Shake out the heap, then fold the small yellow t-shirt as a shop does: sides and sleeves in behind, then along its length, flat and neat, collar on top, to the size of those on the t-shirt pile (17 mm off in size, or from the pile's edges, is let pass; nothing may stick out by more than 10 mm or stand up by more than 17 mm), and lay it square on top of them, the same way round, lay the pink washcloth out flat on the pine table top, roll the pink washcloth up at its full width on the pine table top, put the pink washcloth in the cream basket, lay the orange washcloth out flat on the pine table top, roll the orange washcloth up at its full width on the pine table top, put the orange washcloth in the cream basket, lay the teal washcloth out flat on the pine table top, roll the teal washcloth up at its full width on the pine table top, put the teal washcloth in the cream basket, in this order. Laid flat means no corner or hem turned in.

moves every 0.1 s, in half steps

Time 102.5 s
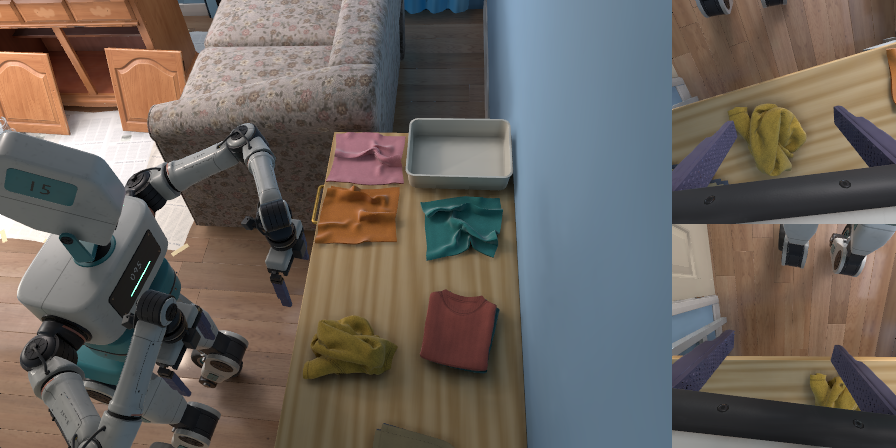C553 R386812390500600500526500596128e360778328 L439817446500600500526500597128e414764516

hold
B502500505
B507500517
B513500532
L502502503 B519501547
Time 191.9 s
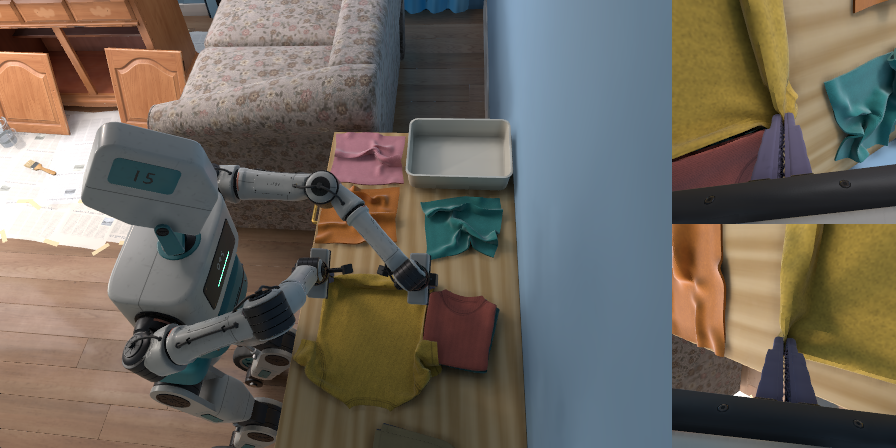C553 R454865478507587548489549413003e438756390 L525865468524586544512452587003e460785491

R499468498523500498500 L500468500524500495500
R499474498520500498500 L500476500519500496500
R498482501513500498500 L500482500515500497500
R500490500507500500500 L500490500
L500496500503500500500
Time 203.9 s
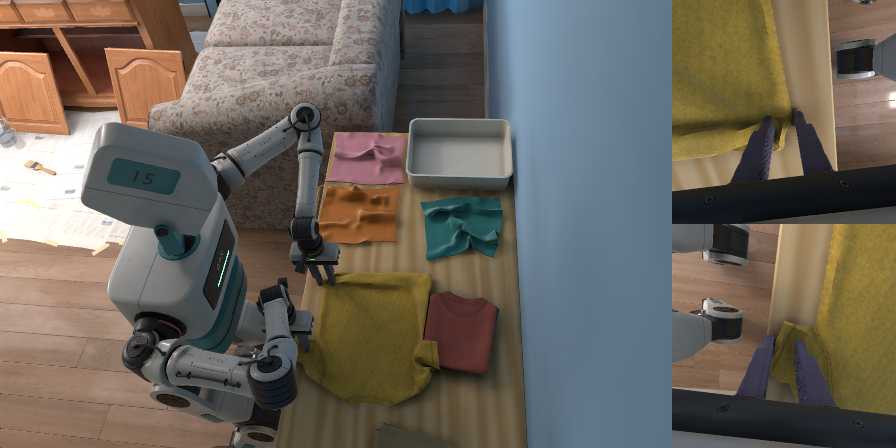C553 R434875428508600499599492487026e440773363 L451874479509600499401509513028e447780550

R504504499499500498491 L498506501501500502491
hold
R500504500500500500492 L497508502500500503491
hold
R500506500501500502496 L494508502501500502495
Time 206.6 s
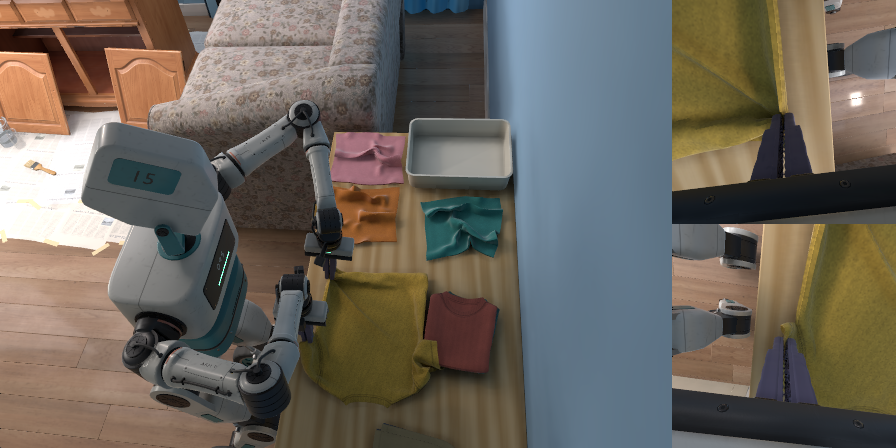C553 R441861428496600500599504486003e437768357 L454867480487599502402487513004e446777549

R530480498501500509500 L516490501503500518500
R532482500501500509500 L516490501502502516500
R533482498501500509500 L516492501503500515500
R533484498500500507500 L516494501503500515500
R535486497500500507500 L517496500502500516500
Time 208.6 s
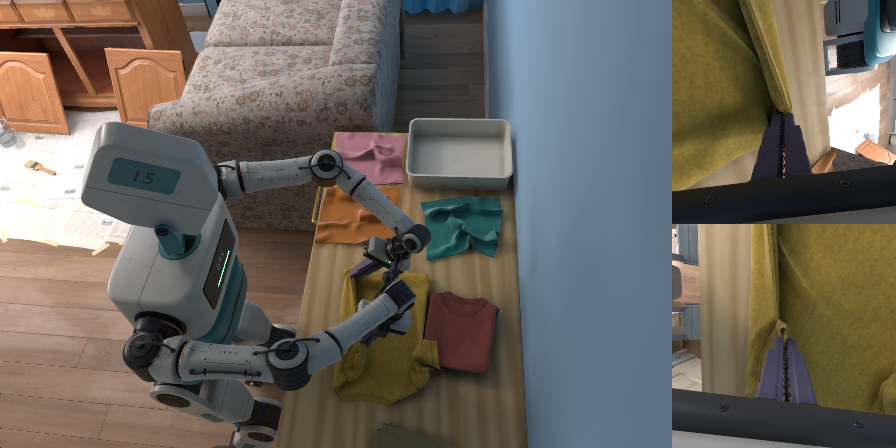C553 R478864425462593505592538487003e445786377 L471868480432573509428432510003e460793517

R523528498501500504500 L509512499501500509500
R517526500501500504500 L507510500500500507500
R514520500 L506508501501500504500
R510514500500500503500 L504506499502502503500
R504508499
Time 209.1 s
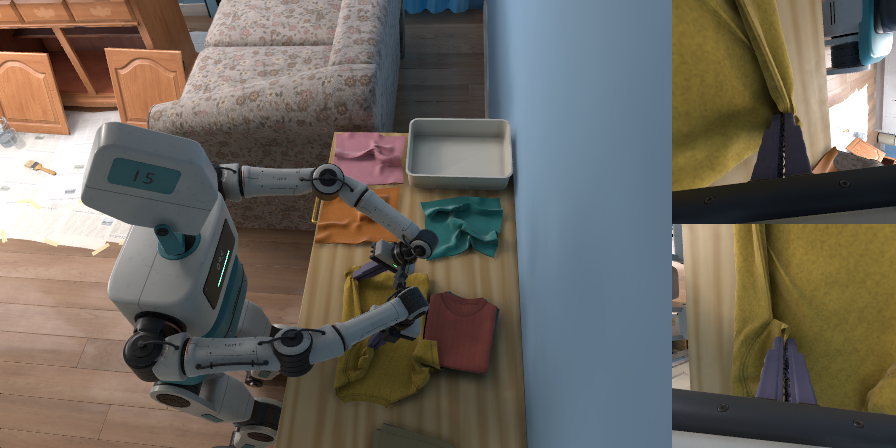C553 R482870425459591505590542487003e445793387 L473870480428569510432427509003e460798510

L500502500500500500500
hold
hold
hold
R500500500500500500521 L500500500500500500517
hold
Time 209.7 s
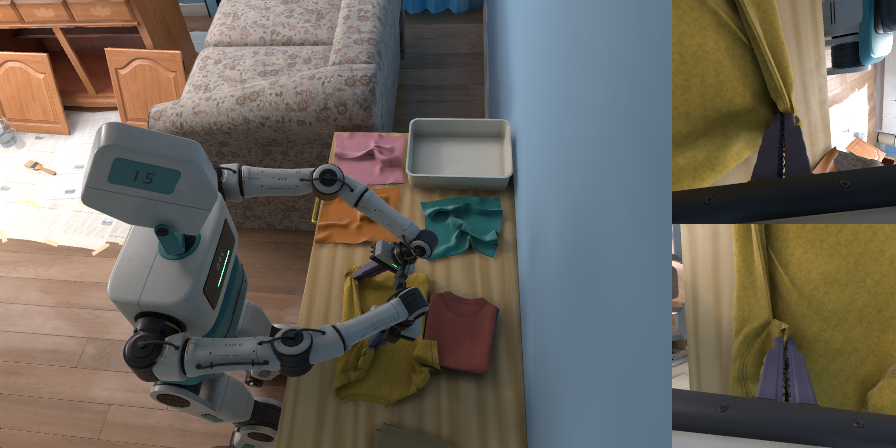C553 R482870425459591505590541487003e445793388 L472870480428569510432428509005e460798510

hold
hold
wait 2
L500504500500500500500
hold
hold
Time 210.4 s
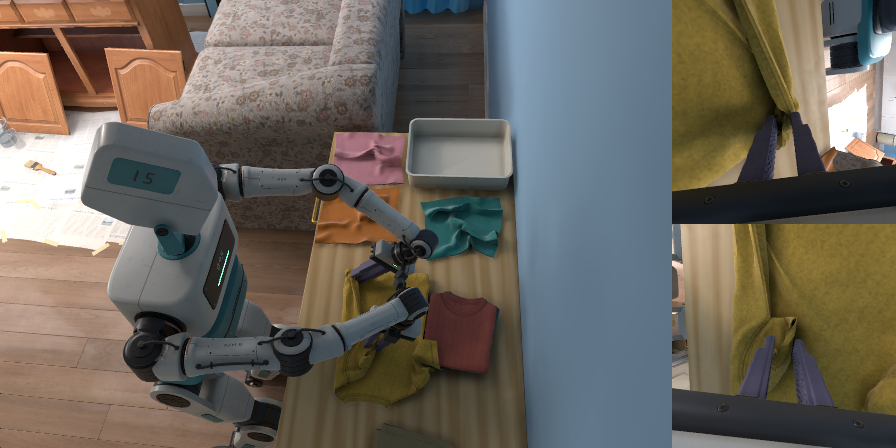C553 R482870425459591505590541487024e445793388 L472870480428569510432427509020e460798509

hold
R506490501 L513496501
R510480500 L522490499
R512476499 L522488499
R508480497 L516488498e504496468
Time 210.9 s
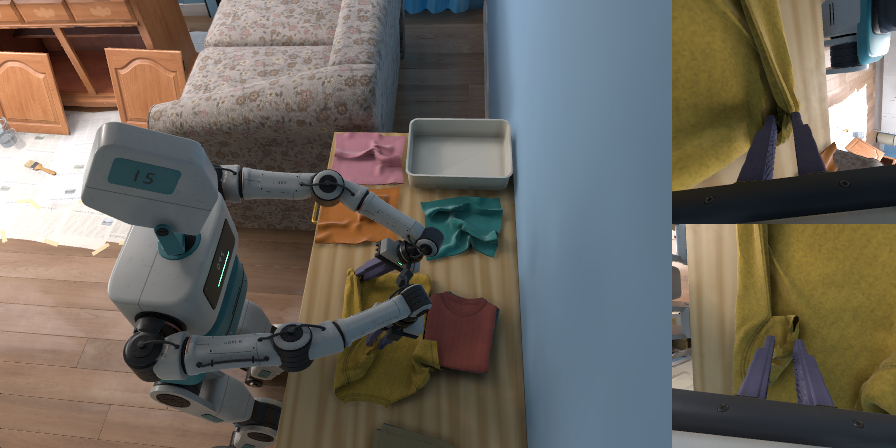C553 R484866425459591505590541487024e445792390 L476868480428569509432427509020e460799505

R506482498 L512488499501500502500e502492464
R507484500 L508490501501500504500e496490456
R507484500 L514488500500500500500e497486451
R508478497500500497500 L523478498500500493500e500476473
R508468497501500494500 L522468499499500488500
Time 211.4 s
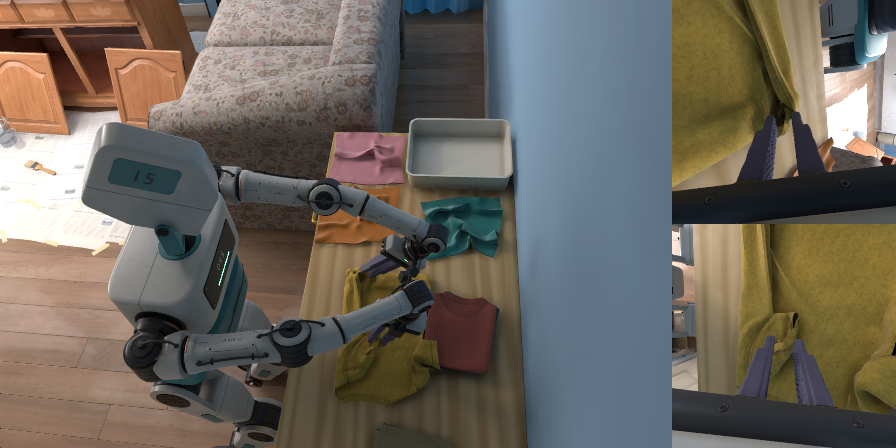C553 R486860424460592505591540487024e445790391 L481863480429570510431428509020e460795495

R505464497499500491500 L514466502498500484500
R502468496498500487500 L505468504497500478500e503406566
R501472492498500484500 L500470503496500473500e494410581
R499474488498500484500 L500470503496500473500e486426576
R496476488498500484500 L500470503496500473500e481440570
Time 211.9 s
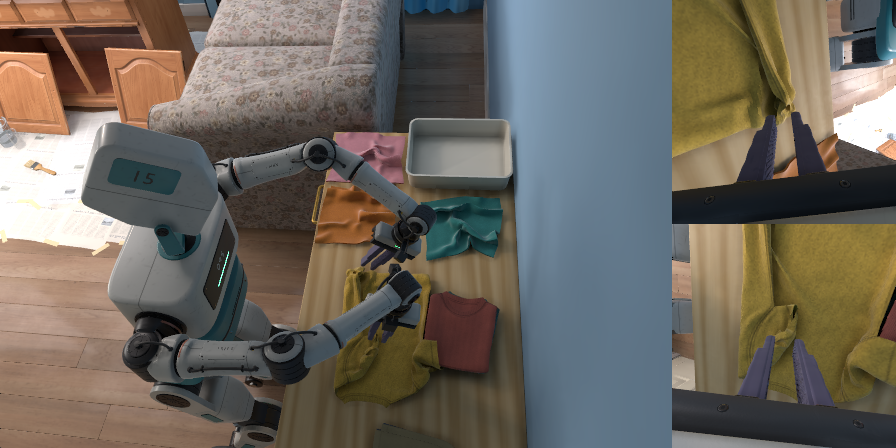C553 R486852422473596503595527487024e444780378 L482855481446584507417446511020e459773512

R495478486498500484500 L498470501496500473500e479450567
R494478485500500486500 L498470501496500473500e475458565
R494476485500500486500 L501468502496500473500e475466557
R496472483498500484500 L500464500497500475500e475476555
R496468483498500484500 L503460500497500475500e474480553
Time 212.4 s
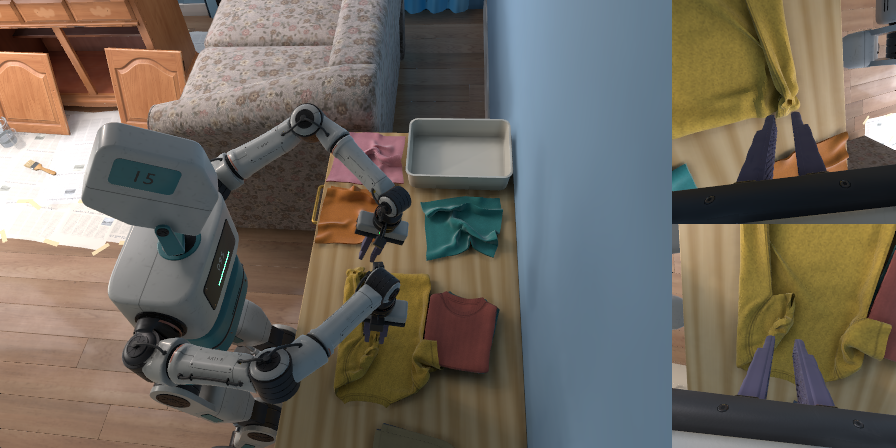C553 R485846419487599502598513487024e440771365 L482847481467594505406467513020e453762529

R496462483499500488500 L505458497495500476500e474478543
R496456483500500493500 L504454492498500480500
R494448482498500494500e482464481 L505448487499500481500
R490442480498498494500e480460482 L504442482499500481500
R492440481499500496500 L502440479497500482500
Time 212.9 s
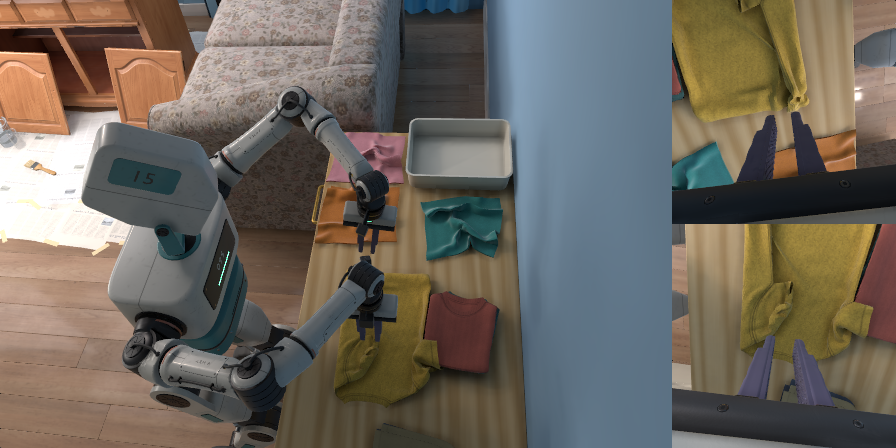C553 R484833414496600501599504487024e435762358 L483833478488599502402488513020e446753536

R494444482499500496500 L501444477496500483500
R494452485499500496500 L502454479498500487500
R495462489 L501464484500500490500
R497476492499500498500 L500478490500500493500
hold
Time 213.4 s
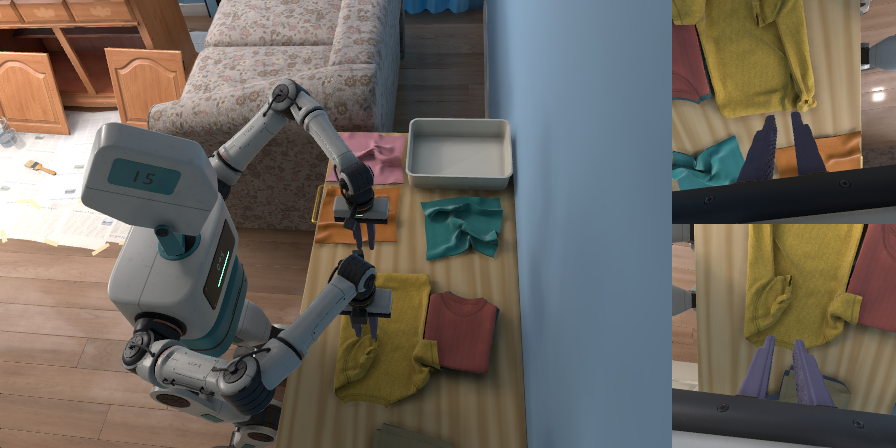C553 R482821410500600500599500487024e431756355 L483821473501600500401501513020e442748536

hold
L500500500
R500500500
R497504502500502500491
R493514507500504500500
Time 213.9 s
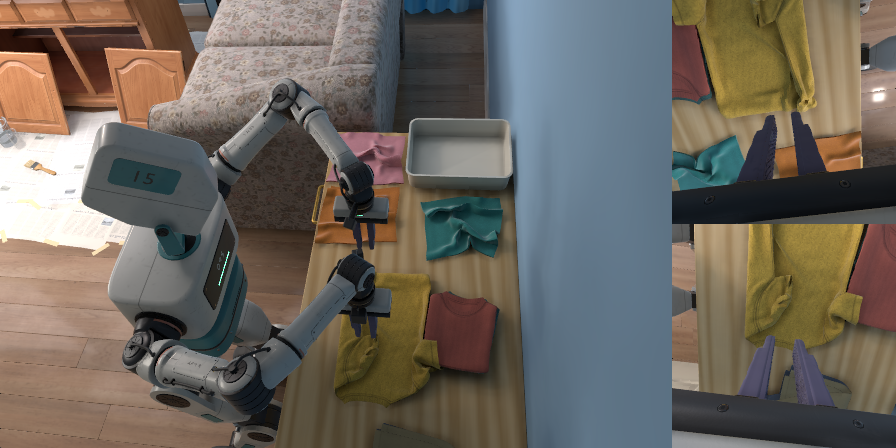C553 R482822411500600500599500486024e431756355 L483821473500600500401500513020e442747536

R487528512500508500500
R481540518500512500500
R479548522501514502500
R477554523501516502493
R476558522500518500500
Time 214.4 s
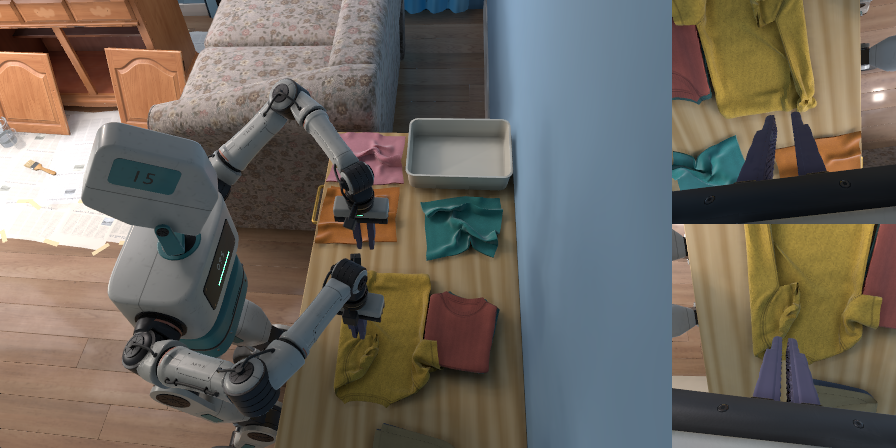C553 R476834416500600500596500473007e433760355 L483821473500600500401500513020e442747536

R478560521500518500497
R481560518502518499500e507512507
R484562516502518499500
R485560513500518500500
R488562511500518500500
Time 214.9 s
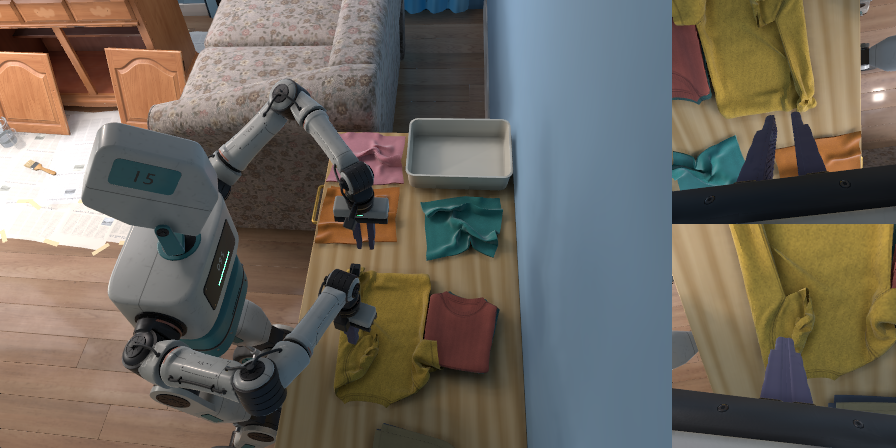C553 R472849420500600500591500459000e435764357 L483821473500600500401500514020e442748536

R491564509500516500500
R493562505500514500500
R495560503
R497556502502504499500
R498548501
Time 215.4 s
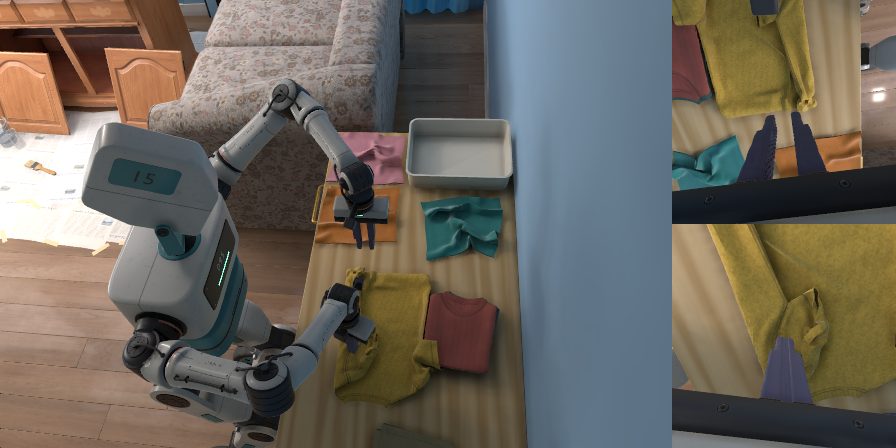C553 R470868422500600500586500449000e439772359 L483821473500600500401500514020e442748536

R498536501
R498522501
R500508500
hold
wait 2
R505500497
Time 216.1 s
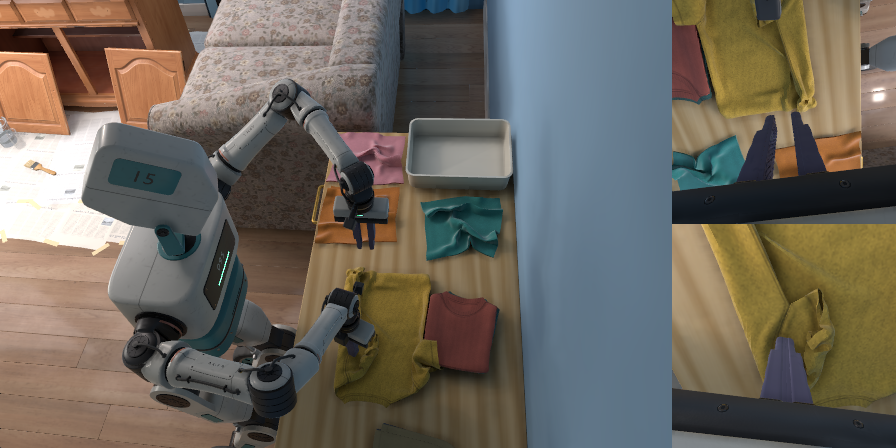C553 R470872422500600500586500449000e439775359 L483821473500600500401500514020e442748536

R508500494
R513500493
R517500490
R521500488
R521502488
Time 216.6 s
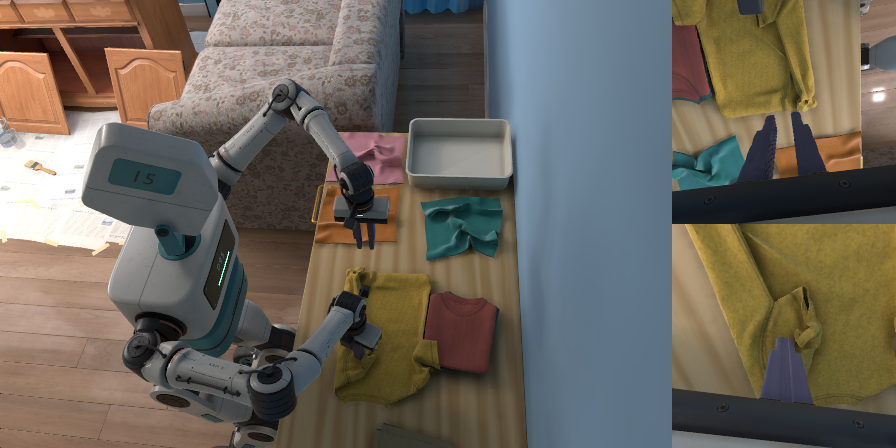C553 R474872419500600500586500449000e439776359 L483821473500600500401500514020e442748536

R521502488
R522500487500498500500
R523500488
R523500488
R523500488
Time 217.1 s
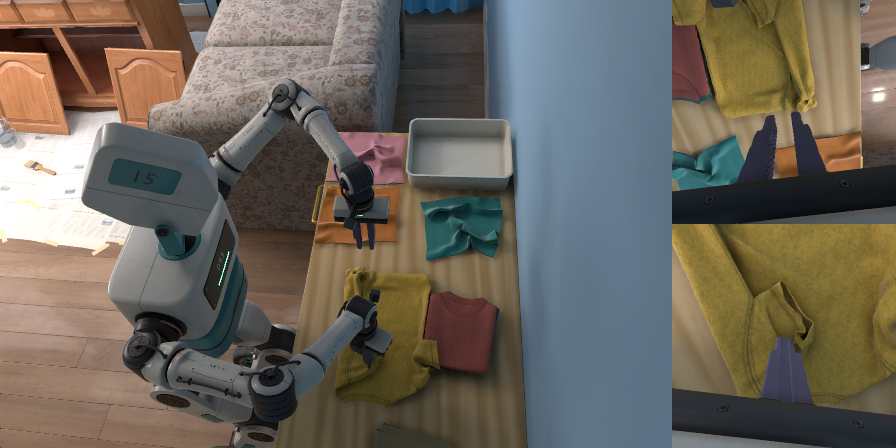C553 R480872416500600500586500450000e439777358 L483821473500600500401500513020e442748536

R522502487
R521502488
R523502488
R523500488
R523500488
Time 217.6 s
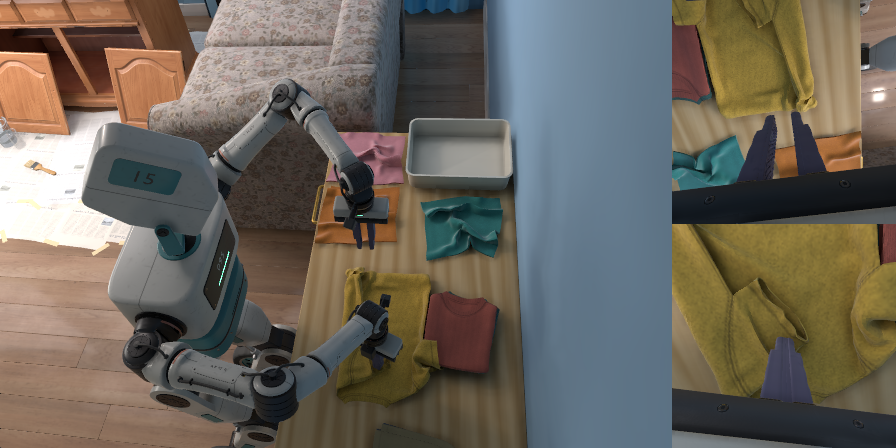C553 R487872412500600500586500450000e440779359 L483821473500600500401500513020e442748536

R523502488
R522502489
R520502490e504500509
R517502490
R516502491
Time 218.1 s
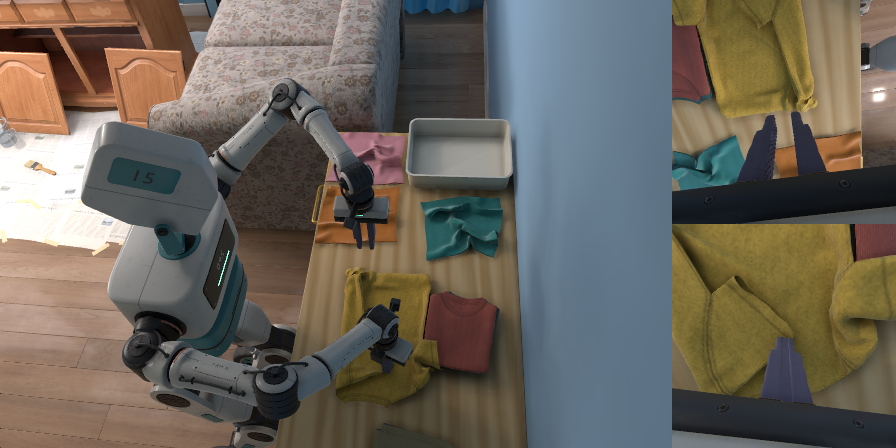C553 R492873409500600500586500450000e440780361 L483821473500600500401500514020e442747536

R511502495
hold
hold
hold
hold
R502496499 L498504504500506500508
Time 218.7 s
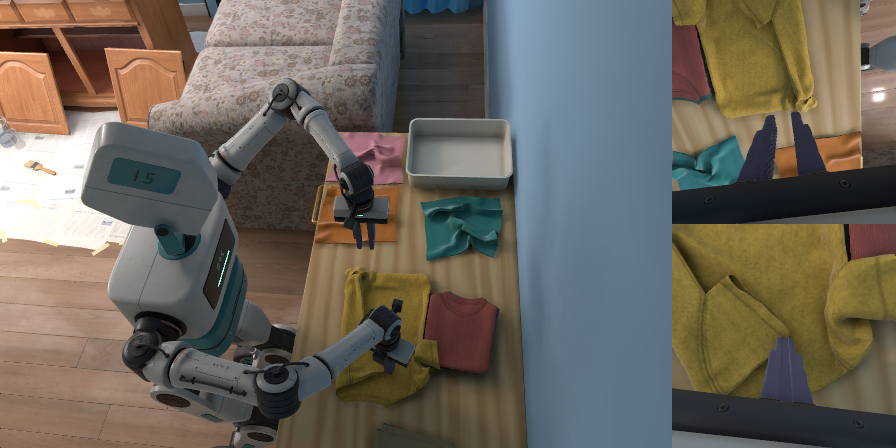C553 R493873409500600500586500450000e441781361 L483821473500600500401500514020e442747536

R502492499 L496510508500512500500
R499486498 L494516512500520500500
R497482500 L493520515500526500500
R497480500 L491524519500530500500
R496480501 L490526520498532501500
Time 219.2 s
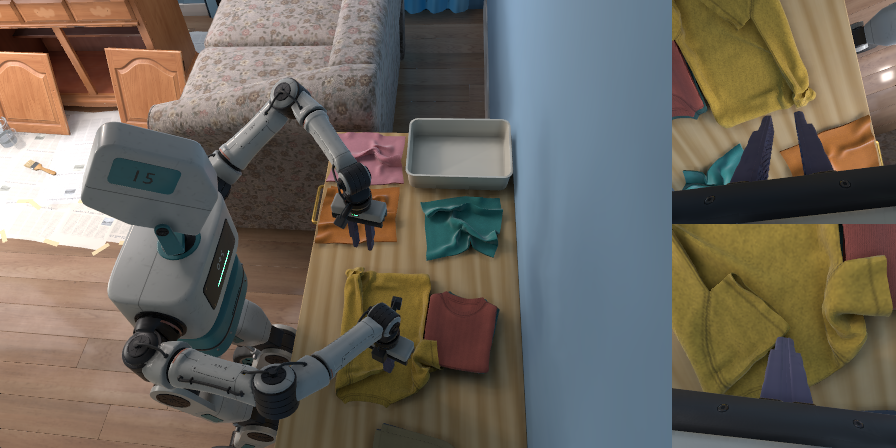C553 R493868409500600500586500450000e440779360 L481827477500600500407500536028e442751540

R494482499 L488528518500534500500e494512519
R494482499498502501500 L490528517500536500500
R493484497 L492528516500536500500
R494486499500500500500 L492530516500534500500
R493488497 L490528514500534500500
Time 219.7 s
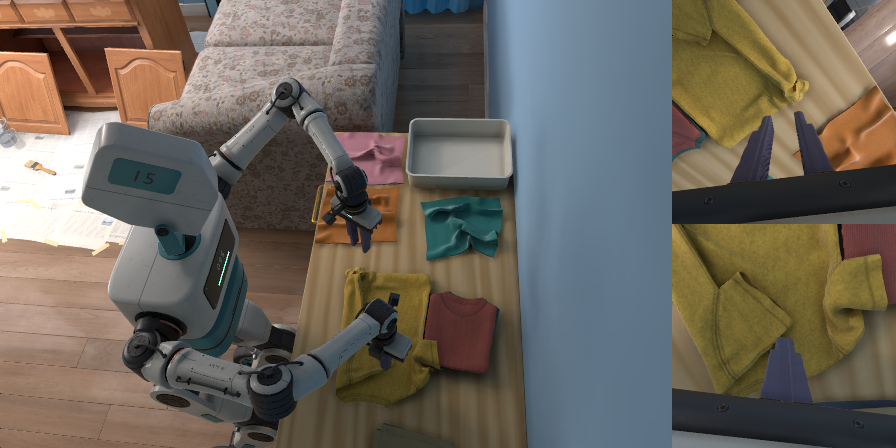C553 R491864408500600500586500449000e439776359 L479835482500600500424500565028e441755546

R490490497 L489528513501534502500
R489492498 L491530511500534500500
R489494498500498500500 L490532510500534500500
R483496497500494500500 L491530509500534500500
R478496496500490500500 L491530509500534500500e499510508
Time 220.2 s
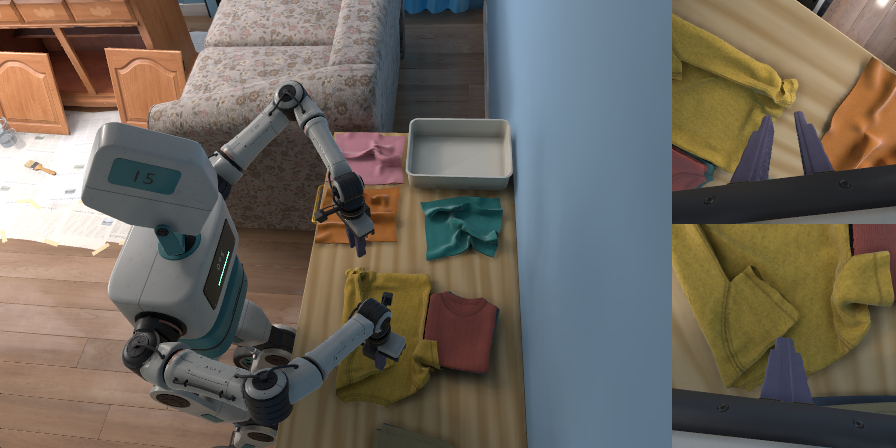C553 R488862408500600500588500452000e438774356 L476843485500600500449500586028e441761549

R472498498500488500500 L493530507500534500500
R464498498500490500500 L493532507500534500500
R457498499498490501500 L493534507500534500500
R453498497498488501500 L493532507500534500500
R449498497501488502500 L492532506500534500500
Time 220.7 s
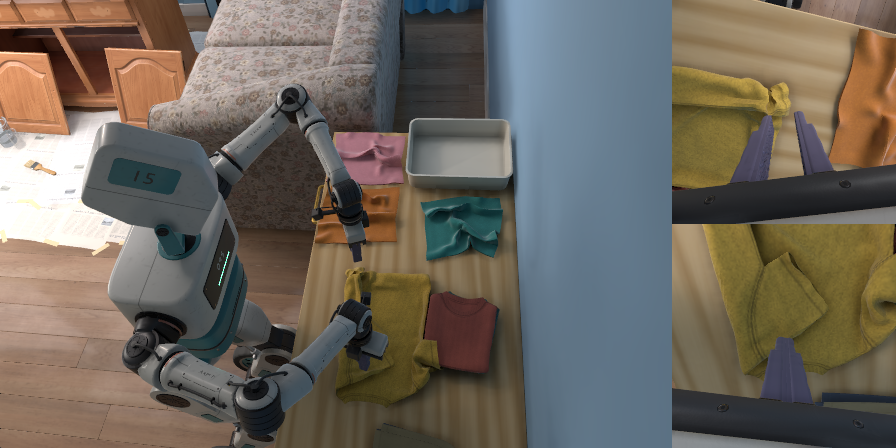C553 R477861407501600499592499462000e435771350 L474852487500600500480500598028e441765552

R446498497501490502500e484486477 L493532505500534500500
R449500497500492500500e484484482 L492530503500532500500
R453500499500492500500 L494528502500528500500
R462500498500494503500 L494522502500520500500
R473500497500494503500 L497516502500514500500
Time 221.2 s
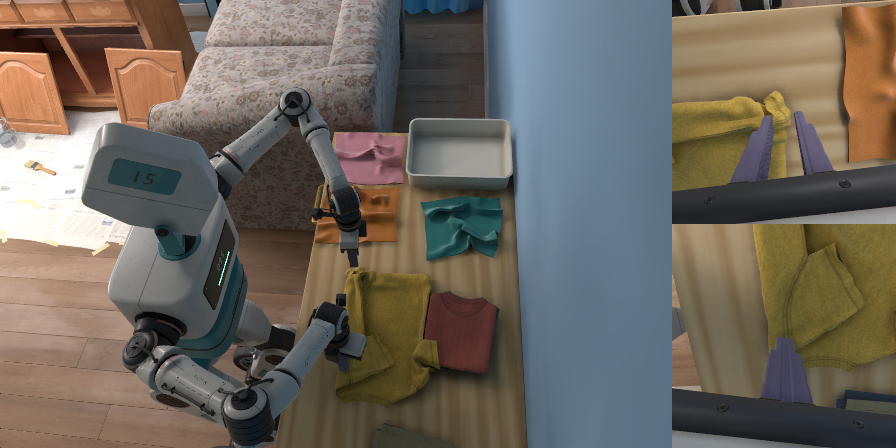C553 R464861406500600500595500469000e430768345 L472859487500600500506500600028e442769552

R484500499 L498508501500508500500
hold
hold
hold
R500508500 L500508500
R500516500 L500518500497500500500e502504499
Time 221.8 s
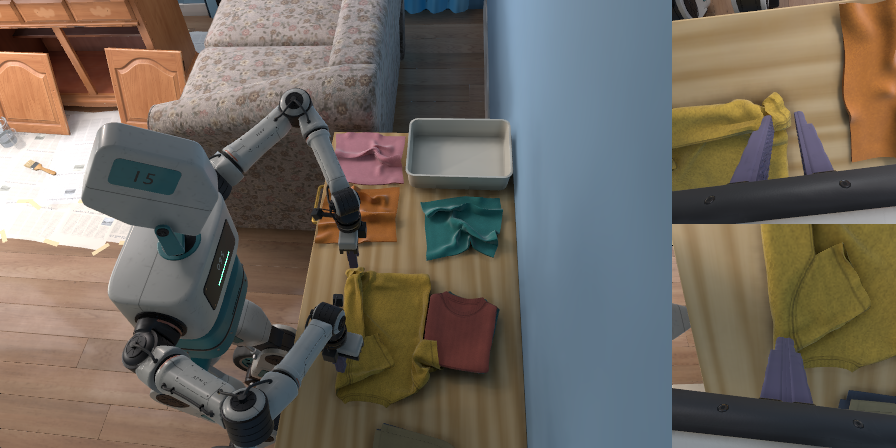C553 R463862406500600500595500470000e430769344 L472861487500600500508500600028e442770552

R502524499 L500528500496500501500e501508502
R503530500 L500534500494500499500
R501534502 L500538500494500499500
R500534500 L500536500493500500500
R502528499 L502528499
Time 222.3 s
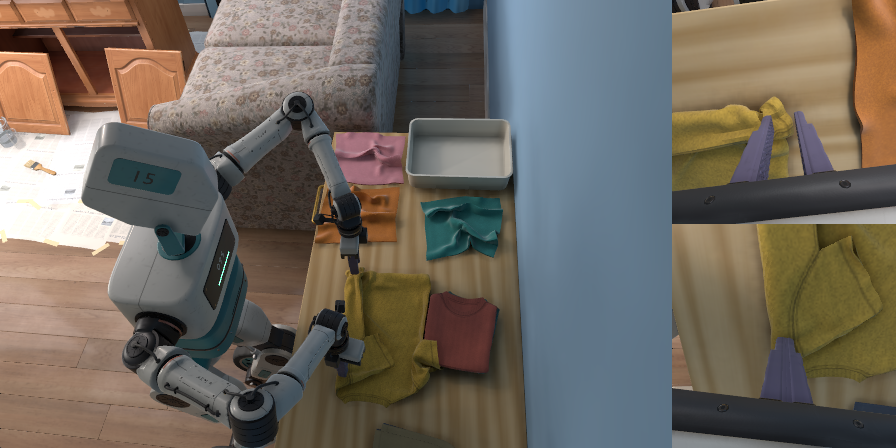C553 R463870406500600500595500470000e432773345 L472870487499600495508505600028e442774554

R500520500 L500520500497500500500
R500508500502500499500 L499510498
R500502500
hold
hold
L500502500
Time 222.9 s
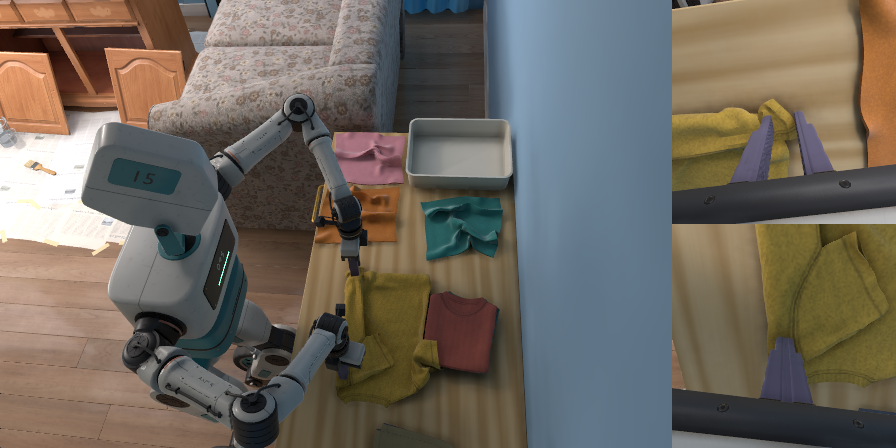C553 R463873406500600500595500470000e432774345 L472872487499600493508507599028e443775554

R500502500 L500504500
L500506500
R500504500 L500506500
L500506500
L500506500
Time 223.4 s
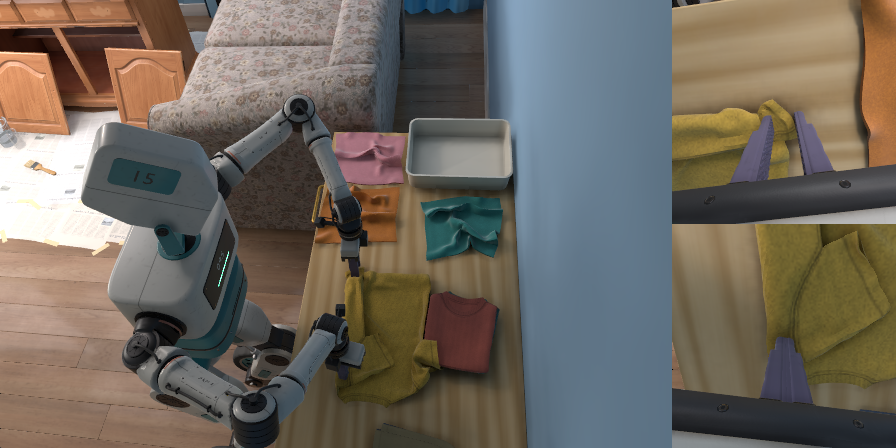C553 R463873406500600500595500470000e432775345 L472873487500600493508507599028e443776554

R500502500
hold
hold
R500502500 L500506500
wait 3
L500506500500500500491
R503502500
hold
R500502500 L500506500501500502500
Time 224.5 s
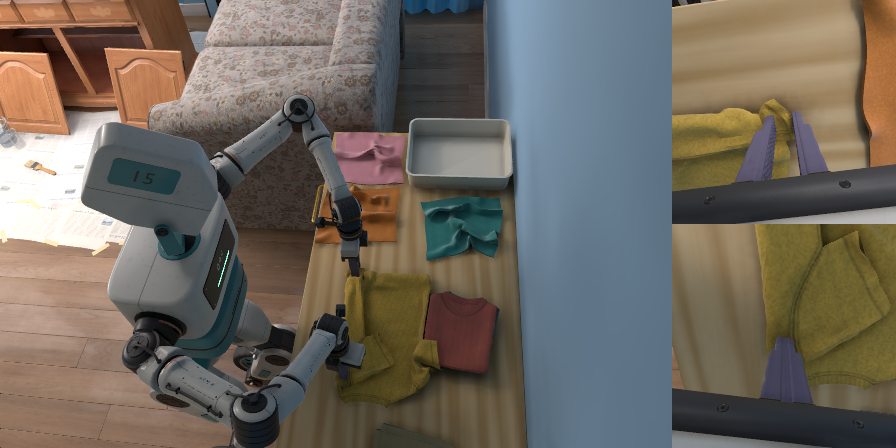C553 R463874406500600500595500470000e432775345 L472873487500600492508508599020e443776554

L500508503501500502491
hold
L499508506503500500494
hold
L500508503501500502497
